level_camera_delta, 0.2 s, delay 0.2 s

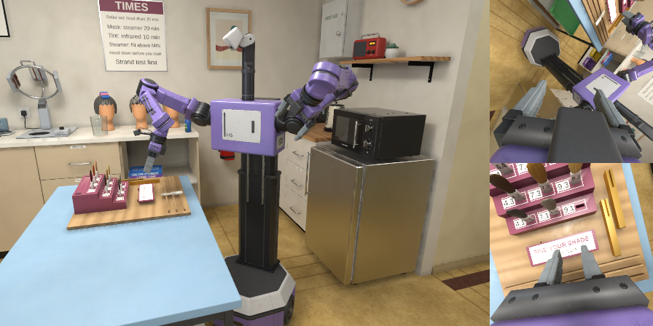R -415 391 1282, -36 93 -5, -21 -3 98, 37. L 146 159 1018, -36 72 59, -57 -67 47, 94. Base. Camera 516, 0 27 96, 100 -1 0

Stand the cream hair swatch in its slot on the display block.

R607536459512492441500 L500500499 B500500500
